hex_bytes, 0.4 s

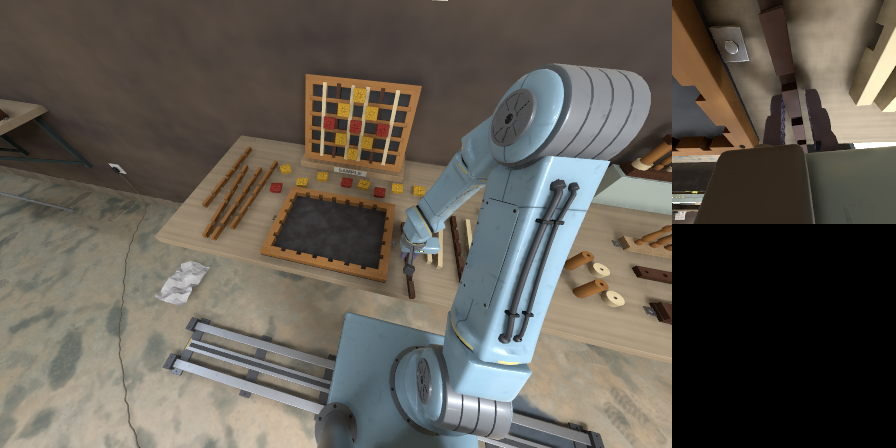R 220 635 338, 0 100 1, 100 0 -8, 22. Base. Camera 656, 0 81 59, 100 0 0

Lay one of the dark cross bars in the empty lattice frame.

802801806800800800FC9800800800
